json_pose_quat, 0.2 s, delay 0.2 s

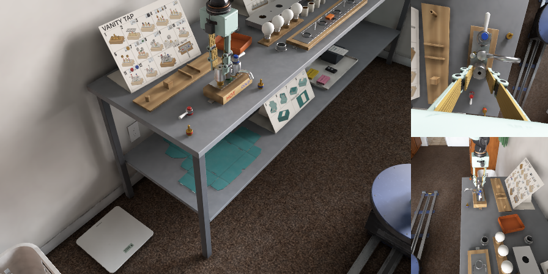R 846 491 945, 0 0 -100, -100 0 0, 45. Base. Camera -37 1519 1842, 50 -52 -69, -75 -66 -5
{"arm": {"position": [0.846, 0.491, 0.945], "rotation": [0.002, -0.706, 0.708, -0.001], "gripper": 0.045}, "base": [0.000, 0.000, 0.000]}

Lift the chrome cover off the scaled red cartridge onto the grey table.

{"arm": {"position": [0.850, 0.508, 1.014], "rotation": [0.000, -0.706, 0.708, -0.001], "gripper": 0.040}}
